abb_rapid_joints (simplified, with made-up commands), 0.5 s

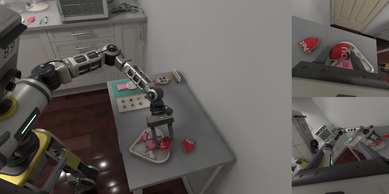R joints 59 39 8 122 -54 86 24, 279 -147 442, 2 98 -18, 92 -9 -39, 110. L joints 89 52 -105 89 -59 37 -44, 549 162 66, 32 -63 -71, -89 -46 1, 63. Torso joints 396. Base. Camera 521 -296 790, -9 70 -71, 99 16 3
T_ROB_R: MoveAbsJ [59.4,38.5,7.8,122.4,-54.0,86.5,23.6], v10, fine, tool0;
T_ROB_R: g_MoveTo 110.0;
T_ROB_L: MoveAbsJ [89.3,51.7,-104.8,88.7,-59.5,37.1,-44.0], v10, fine, tool0;
T_ROB_L: g_MoveTo 63.4;
Set_torso [395.6];
Set_base [0.0,0.0,0.0];

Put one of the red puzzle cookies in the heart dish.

T_ROB_L: MoveAbsJ [84.0,47.3,-100.8,83.9,-55.1,42.1,-56.2], v80, fine, tool0;
T_ROB_L: g_MoveTo 60.6;
Set_base [-0.3,0.0,0.0];
